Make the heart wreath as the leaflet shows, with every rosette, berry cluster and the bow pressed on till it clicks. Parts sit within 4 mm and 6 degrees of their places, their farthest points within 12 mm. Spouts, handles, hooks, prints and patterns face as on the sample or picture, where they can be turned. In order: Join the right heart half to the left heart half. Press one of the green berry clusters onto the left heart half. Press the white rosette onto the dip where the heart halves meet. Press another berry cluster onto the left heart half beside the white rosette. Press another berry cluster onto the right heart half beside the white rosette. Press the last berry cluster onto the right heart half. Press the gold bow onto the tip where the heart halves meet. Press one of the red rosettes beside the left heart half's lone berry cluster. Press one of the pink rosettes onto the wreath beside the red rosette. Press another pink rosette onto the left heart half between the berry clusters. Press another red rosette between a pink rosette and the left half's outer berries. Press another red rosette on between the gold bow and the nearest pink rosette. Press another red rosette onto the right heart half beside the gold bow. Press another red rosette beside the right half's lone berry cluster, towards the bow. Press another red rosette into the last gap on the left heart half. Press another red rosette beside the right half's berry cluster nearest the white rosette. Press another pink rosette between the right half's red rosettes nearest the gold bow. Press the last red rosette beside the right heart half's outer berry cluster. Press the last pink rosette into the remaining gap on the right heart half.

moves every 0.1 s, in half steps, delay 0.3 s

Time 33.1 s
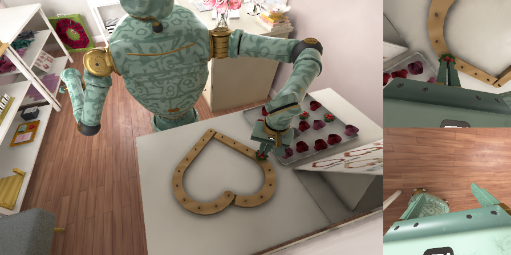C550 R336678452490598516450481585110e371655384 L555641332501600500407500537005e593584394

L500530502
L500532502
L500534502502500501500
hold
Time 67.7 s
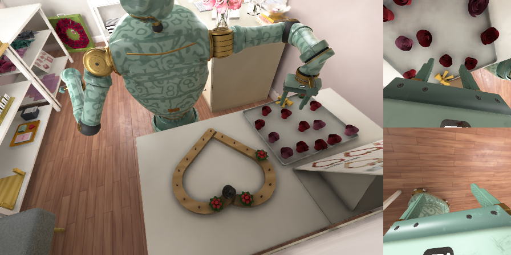C550 R336678452490598516450481584110e371655385 L596634383500600500407500537062e601591452

L574502581e473518550
L571506577e477520539
L562516567e479522532
L549524556e483522523
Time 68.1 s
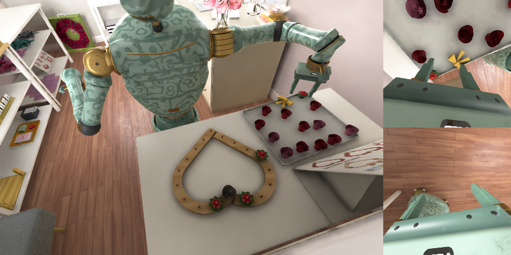C550 R336678452490598516450481584110e372655385 L612634400499600499407499537062e596596468

L532524537e489520515
L520516522
L509508510
hold
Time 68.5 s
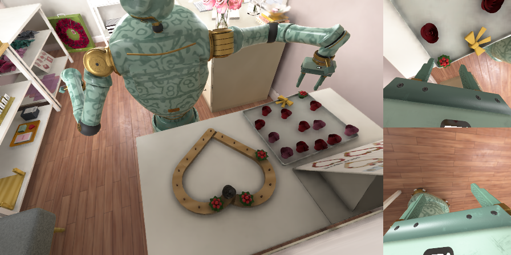C550 R336678452490598516450481585110e371655384 L623637413499600500407499537062e591601475

hold
hold
hold
L500520502500498498500
L499542504
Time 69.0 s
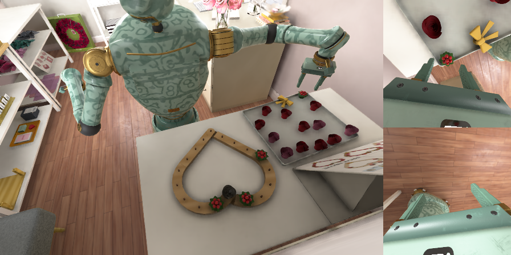C550 R336678452490598516450481584110e371655385 L626639415499600500407500537062e590602476

L499546504e492526502
L500538502e494524500
L500526500e496518499
L500516500500500500472
